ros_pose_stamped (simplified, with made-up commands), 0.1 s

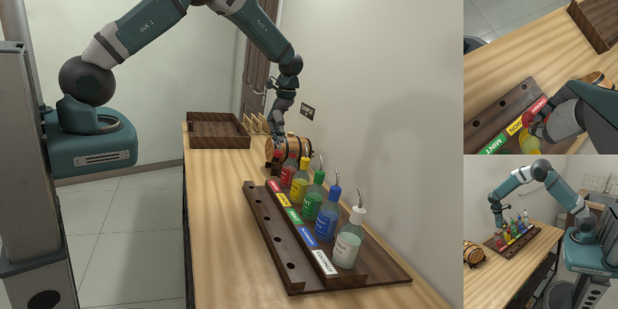R 594 -104 248, -14 -59 -80, 17 78 -60, 0, tips 16 39 124, 17 56 125, 6 45 62. Base. Camera -22 -701 540, 53 75 -39, 83 -55 8
pose: {position: {x: 0.5941, y: -0.1045, z: 0.2483}, orientation: {x: -0.105, y: -0.942, z: 0.315, w: 0.038}}
gripper: {position: 0.0000}
thumb: {thumb_x: 0.0159, thumb_y: 0.0391, thumb_z: 0.1243}
index: {index_x: 0.0166, index_y: 0.0565, index_z: 0.1249}
middle: {middle_x: 0.0063, middle_y: 0.0450, middle_z: 0.0625}
base: {forward: 0.0000, left: 0.0000, turn_left: 0.000}

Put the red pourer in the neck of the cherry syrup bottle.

pose: {position: {x: 0.6446, y: -0.0900, z: 0.2659}, orientation: {x: -0.209, y: -0.925, z: 0.310, w: 0.070}}
thumb: {thumb_x: 0.0174, thumb_y: 0.0492, thumb_z: 0.1211}
index: {index_x: 0.0178, index_y: 0.0482, index_z: 0.1222}
middle: {middle_x: 0.0062, middle_y: 0.0450, middle_z: 0.0624}
base: {forward: -0.0001, left: 0.0000, turn_left: 0.000}
